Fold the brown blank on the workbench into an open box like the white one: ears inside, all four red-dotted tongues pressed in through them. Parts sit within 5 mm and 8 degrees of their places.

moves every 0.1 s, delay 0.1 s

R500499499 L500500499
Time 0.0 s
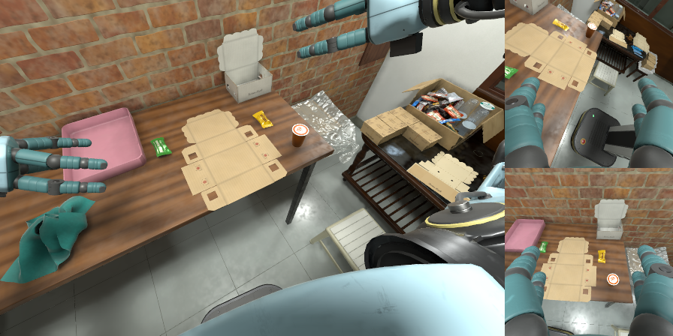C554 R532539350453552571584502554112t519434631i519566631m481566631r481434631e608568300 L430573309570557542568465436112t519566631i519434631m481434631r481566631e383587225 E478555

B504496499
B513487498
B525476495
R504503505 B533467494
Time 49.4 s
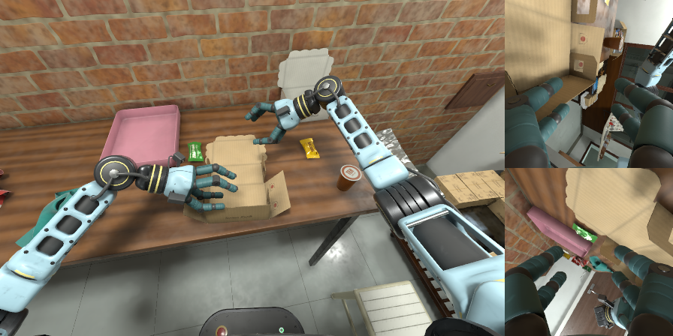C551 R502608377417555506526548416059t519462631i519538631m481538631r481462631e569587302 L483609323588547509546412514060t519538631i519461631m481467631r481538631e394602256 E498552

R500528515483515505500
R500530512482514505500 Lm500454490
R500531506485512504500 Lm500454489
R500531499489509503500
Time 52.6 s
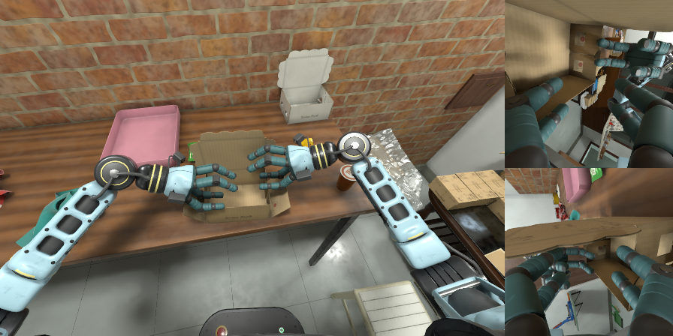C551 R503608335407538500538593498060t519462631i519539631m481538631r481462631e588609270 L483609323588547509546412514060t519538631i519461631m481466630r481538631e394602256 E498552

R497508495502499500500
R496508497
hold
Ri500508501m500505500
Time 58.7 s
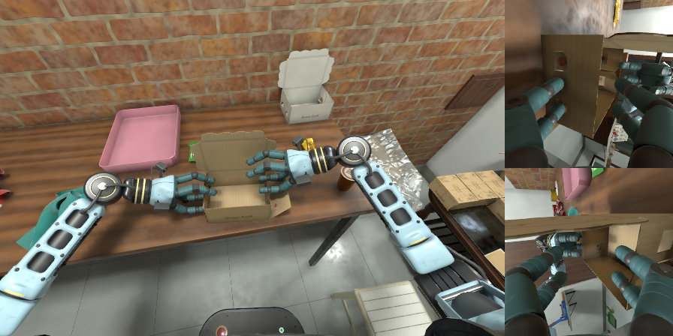C551 R503608334408539500539592501060t519462631i519539631m481538631r481462631e589609270 L469621328588543519542410510059t519538631i519463631m481461631r481538631e394604246 E498552

R500507500498501502500 L502500500
R501505500499502502500 L500500500m500503501
R502504500499504502500 Lm500504501
R503504500499505502500i500512500
R503504500499505502500i500511500
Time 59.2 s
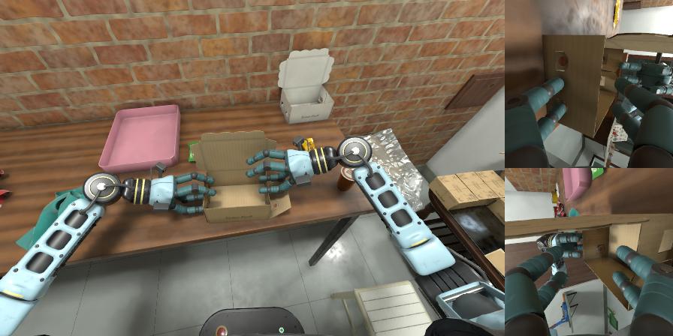C551 R503607333408539502539592500062t519462631i519541631m481540631r481462631e589609268 L469621328588543520542410510059t519538631i519463631m481463631r481538631e394604246 E498552

R503503500499504501500i500510500m500519497
R502502500499503501500i500508500
R502499500m500516498 Lm500501500
R502494499i500505500
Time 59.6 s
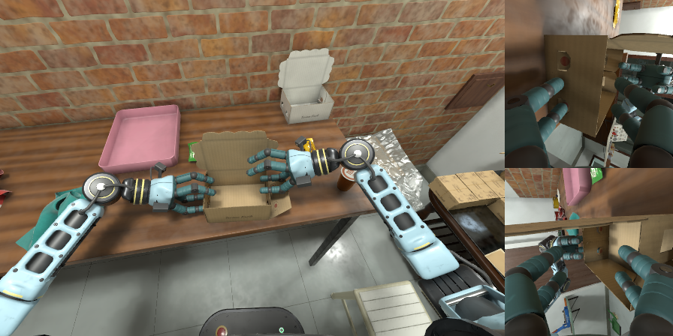C551 R503607334408538505538592498065t519462631i519544632m481544631r481462631e590609267 L469621328588543520542410510059t519538631i519463631m481464631r481538631e394604245 E498552

R503488499i500503499m500512498 Lm500499500
R516487500500502499500i500499499m500508498 L501500499m500499500
R534490502500505496500i500493500m500500499e517493493 Lm500498500
R549497502499508495500i500492500m500488501
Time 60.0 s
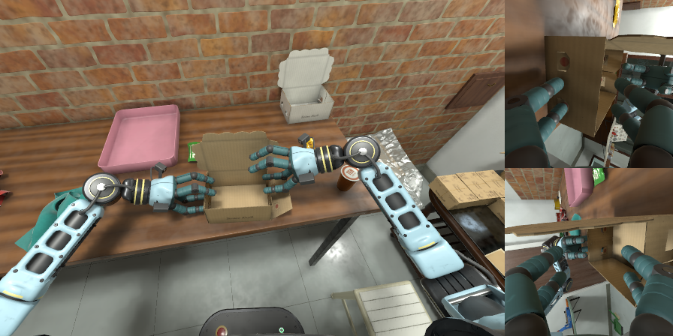C551 R507603333408540507539592497066t519462631i519545631m481554630r481462631e592608266 L469621327588543520541410510059t519538631i519463631m481463631r481538631e394604245 E498552

R557504501499510495500m500485501
R555515499499513497500
R549527498500515498500
R532541495500512500500
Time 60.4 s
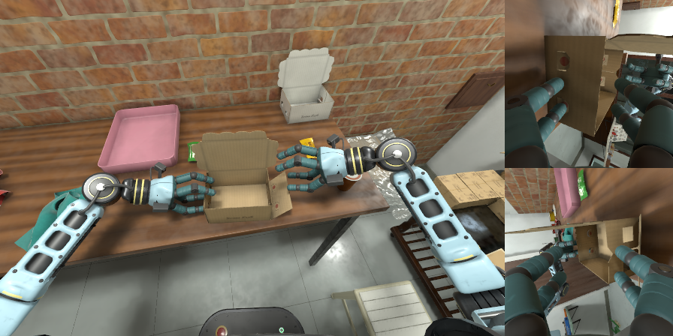C551 R524607334412543518542590491060t519462631i519539631m481540631r481462631e600605256 L469621328588543520541410510059t519538631i519463631m481462631r481538631e394604245 E498552

R512551493500506501500
R488544492500498501500e485513487
R468529493500493501500
R462513494500490500500
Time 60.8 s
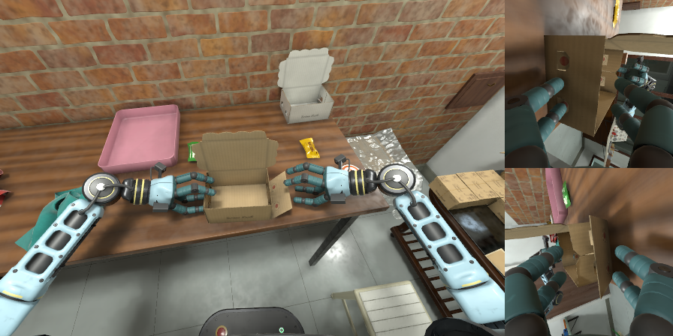C551 R524621332412542520541591490060t519462631i519539631m481539631r481462631e598608249 L468621328588543520542410510059t519538631i519463631m481462631r481538631e394604245 E498552

R466503496500489500500
R474499497500490499500
R479498497500490500500
R482498498500493500500
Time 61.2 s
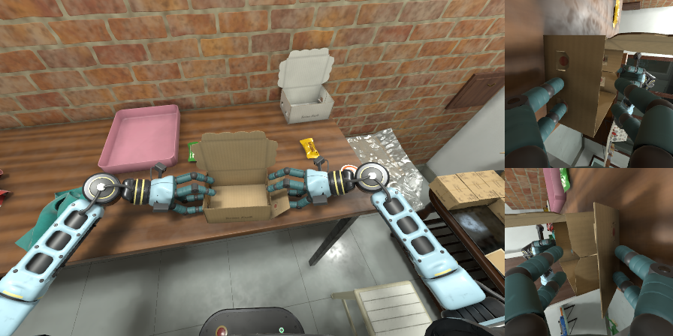C551 R514621331410542510542591495060t519462631i519539631m481539631r481462631e594610256 L469621328588543520542410510059t519538631i519463631m481462631r481538631e394604245 E498552

R485498498
R487499498501498500500m500499501 L502500499
R489499498 L503499499
R490499498m500499501 L506499499
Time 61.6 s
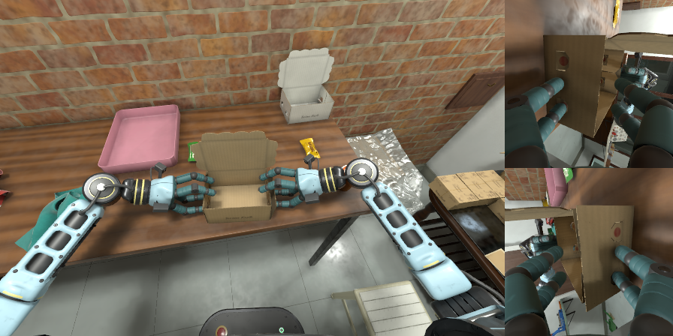C551 R510621331410542507542591497060t519462631i519539631m481539631r481462631e592611259 L469621328588543520542410510059t519538631i519463631m481462631r481538631e394604245 E498552

R490500498500500500500 L508500500
R490501498m500498500 L509501500m500501500
R489501498m500496501 L509501500
L508501500
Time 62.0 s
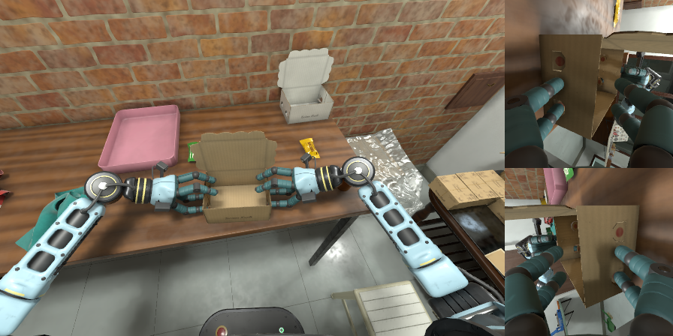C551 R508621331410544506544590497060t519462631i519539631m481541630r481462631e591611260 L470621328588544519543410510061t519538631i519461630m481461630r481538631e394604247 E498552

Rm500495501 Lm500502501
R493502499i500499500m500494501 Li500504501
Rm500493501 Li500506501
Rm500492502 Li500508501
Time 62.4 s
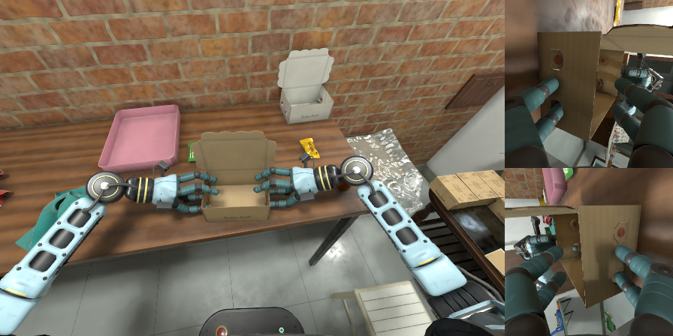C551 R508621331411545506545589497060t519462631i519539631m481541630r481462631e591610261 L470621328587544520543410510065t519538631i519456630m481462631r481538631e394604247 E498552

Li500509501
Ri500498501m500491502 Li500511501
Li500512501
Rm500490501 Li500513501
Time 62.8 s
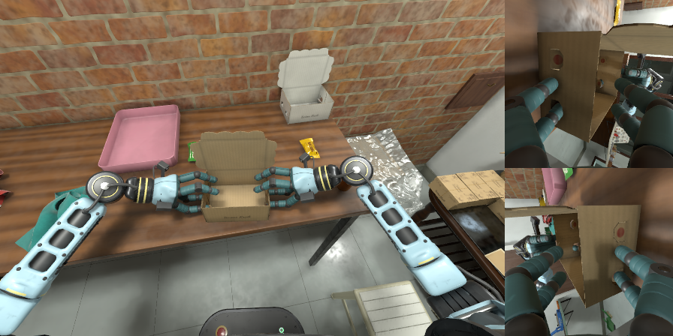C551 R508621331411545506545589497060t519462631i519538631m481541631r481462631e591610261 L470621328587545520544411509065t519538631i519456630m481462631r481538631e394604247 E498552

Ri500498500 Li500514501
Rm500490501 L505501499i500515501
R498502498m500489501 L503502500500504497500i500516501
R501502497 L500502502500509497500i500517501
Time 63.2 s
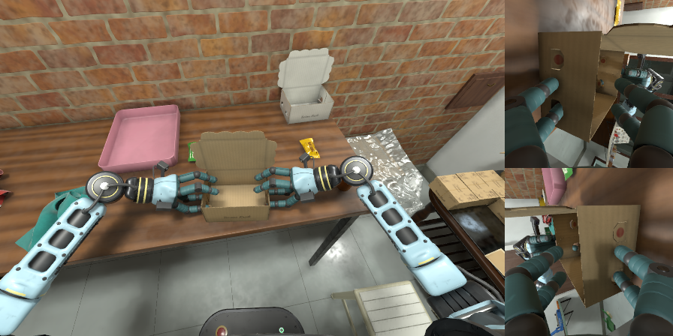C551 R508621330411545506545589497059t519462631i519538631m481540631r481462631e591610260 L470621328587545520544411509064t519538631i519457631m481463631r481538631e394604247 E498552

R503503497500496503500 L498502501500513497500i500517500
R504503498500490503500m500492500 L497501500499516498500i500517500
R504502499500487502500 L497501499500516498500m500498500
R505501499500487502500m500497499 L496500499500514499500
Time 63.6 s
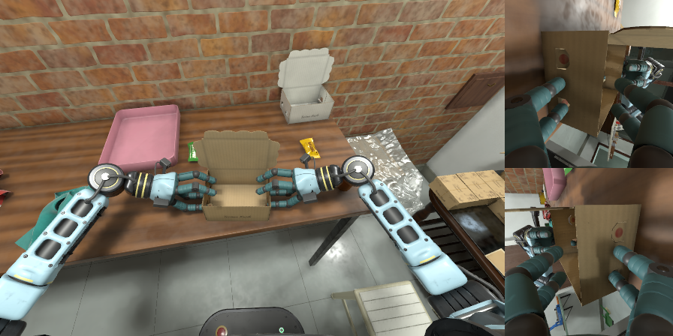C551 R509622330410543499543590500058t519462631i519537631m481532632r481462631e591610262 L469622328590544506543410503055t519538631i519466632m481465631r481538631e395604253 E498552

R508500499m500499499 L493500498500510499500i500509499m500496500
R511499500500495501500i500501500m500501499 L490499499i500504499m500498500
R511498504500496501500m500505500 L489498503500504499500i500500499
R509498509500495500500m500506500 L490498508500504500500i500491500
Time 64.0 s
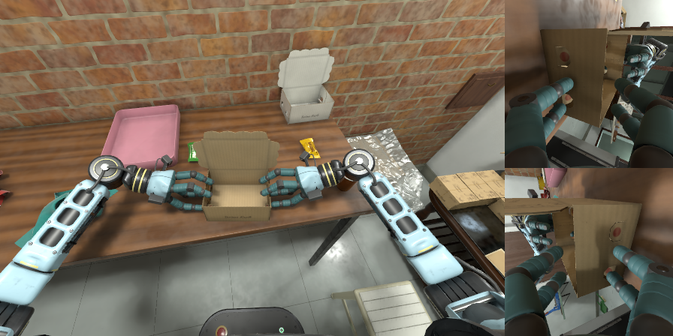C551 R512622330410542492542591504058t519462631i519537631m481533631r481462631e591609264 L466621328590543498543410500048t519538631i519474631m481462631r481538631e396603256 E498552

R504498514500493500500i500501500m500505500 L495498514500507500500i500489500
R499499516500492500500 L499499516500509500500
R496499513500493500500m500502500 L503499513i500494500
R495499508 L505499508i500497500
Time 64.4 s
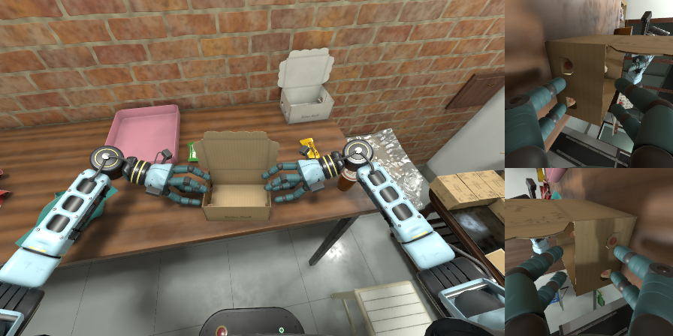C551 R513621334411542484541591507059t519462631i519538631m481537631r481462631e588607271 L465621333590542491542409496058t519538631i519463631m481462631r481538631e398603263 E498552

hold
hold
hold
hold
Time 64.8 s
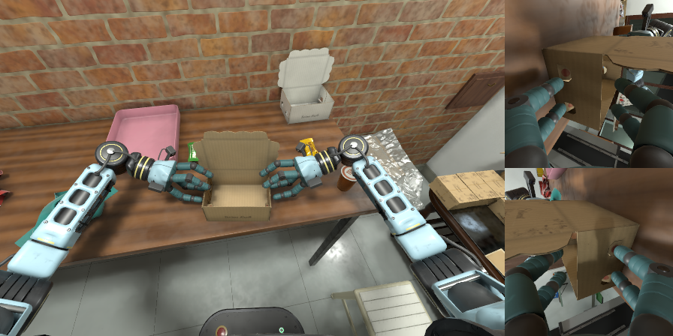C551 R512621335411542483542591508059t519462631i519538631m481538631r481462631e587607273 L466621334590542490542409496059t519538631i519462631m481462631r481538631e399603265 E498552

R502500498500503500500 L502500502500502500500
R503499496500505500500 L504499504500504500500
R500499496 L507499504500505500500
R496499497 L509499502
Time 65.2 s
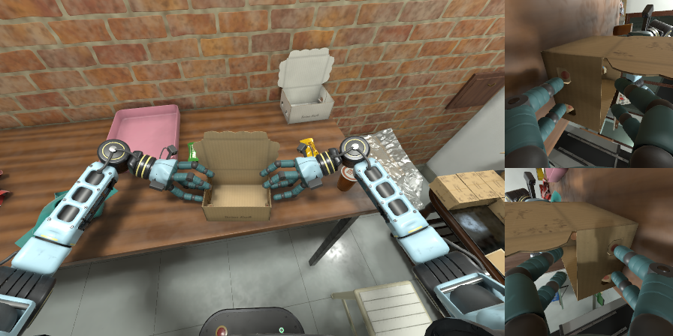C551 R512621335411542486542591506059t519462631i519538631m481538631r481462631e589607271 L467621335590542487542409495059t519538631i519462631m481462631r481538631e401602267 E498552

R492499499 L510499500
R490500499 L510500499
R490500499 L510499499
R491500499 L510499499
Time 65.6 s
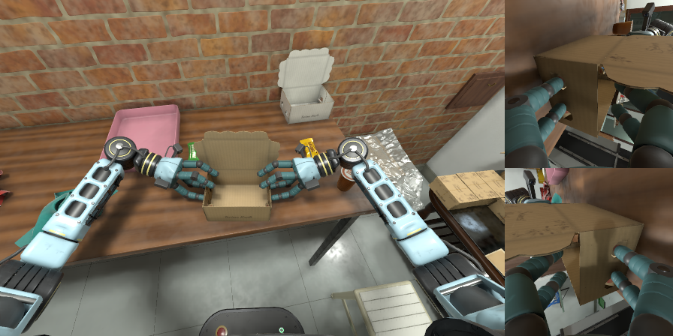C551 R510621335411543487542590506060t519462631i519539631m481538631r481462631e588608272 L469621335589543486542410494060t519538631i519461631m481462631r481538631e402603269 E498552

R490500499 L510500499
R490501499 L510501499500500499500
Ri500497501 L509502500i500504501
Li500505501m500501500
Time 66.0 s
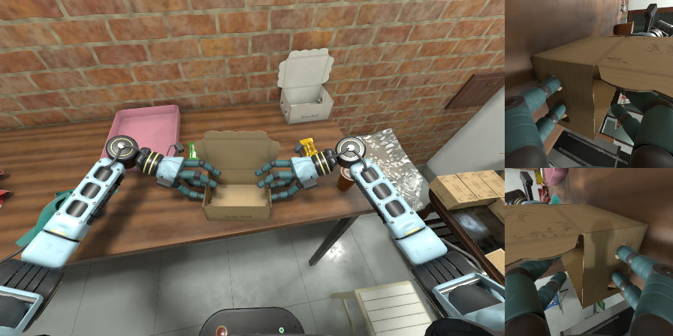C551 R509621335411544487544590506059t519462631i519538630m481542631r481462631e587608273 L471620336589544487544410494062t519538631i519459630m481460631r481538631e402602269 E498552

Ri500498501m500497500 Li500506501
Rm500494500 Li500504501
Ri500500501 Li500503501m500504500
Rm500492501 Lm500505500
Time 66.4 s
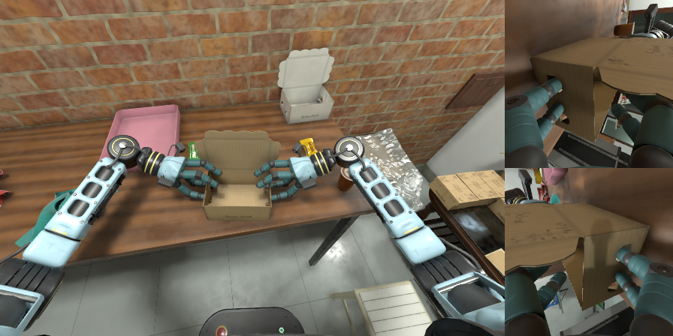C551 R508621335411544487544590506058t519462631i519536631m481543630r481462631e587608272 L471621336589544487544410494059t519538631i519462631m481459631r481538631e402602269 E498552

Ri500501501m500491501 Li500502501m500506501
Rm500490501 Lm500507501
Ri500502501m500489501
Rm500488501 Lm500508501
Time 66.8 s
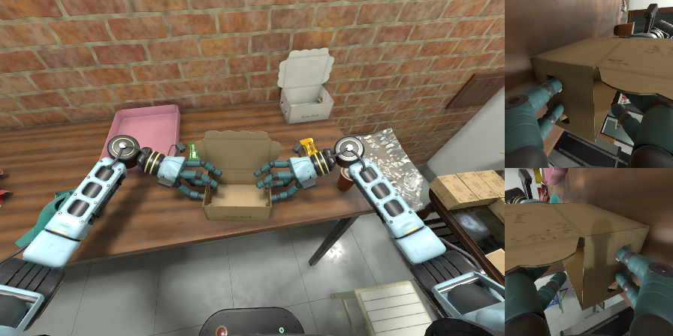C551 R508621335411544487544590506058t519462631i519537631m481543631r481462631e587608272 L471621336589544487544410494059t519538631i519462631m481459631r481538631e402602269 E498552

Rm500487501 Lm500509501
R498501498500502503500m500486501 L503501499
R502501498501505503500i500503500m500485500 L501501500500498498500m500510501
R504501499501510503500m500484500e503507482 L499502500500494498500
R505501499500514502500i500504500 L498502500500488498500m500510500
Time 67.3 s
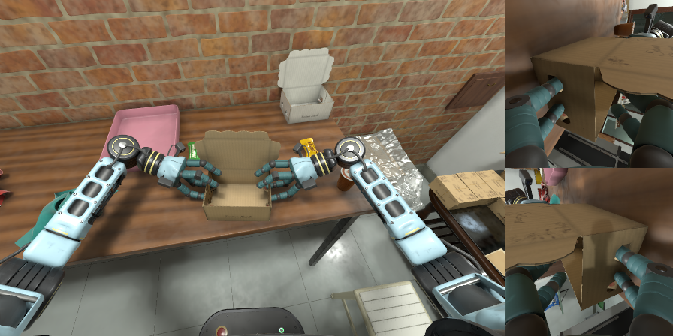C551 R509621335411544489543590505058t519462631i519537632m481540631r481462631e588608270 L471621336589544487544410494058t519538631i519463632m481460631r481538631e402603268 E498552

R505501499500515502500m500486499 L497502499500486498500i500499500
R505501498500514501500 L496501499501486498500
R507500499500510501500m500491499 L493500499501490498500i500498499
R511500499500507501500i500500499m500495500 L489499499500493499500m500504500
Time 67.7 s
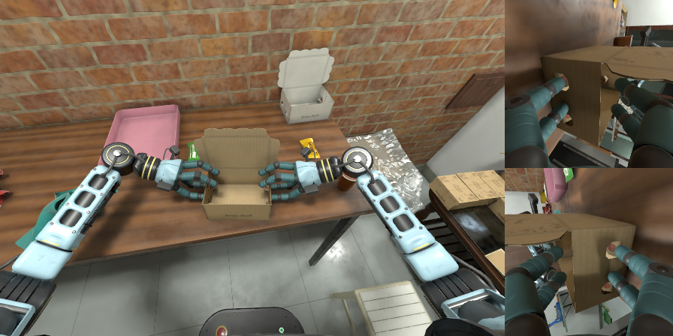C551 R511622335410543503543590499061t519462631i519539632m481530631r481462631e591610263 L469622336590543500543410500058t519538631i519463632m481466631r481538631e399604262 E498552

R515497499500507501500i500499499m500499500 L485497499500493499500m500501500
R519494497500510500500m500508501 L481493498500490500500m500496500
R523488494500516499500i500499500m500510500 L477489495500484502500m500494500e483495472
R527483491499520496500t500497500i500502500m500512500r500497500 L473483492499480503500t500504500i500496500m500491500r500504500
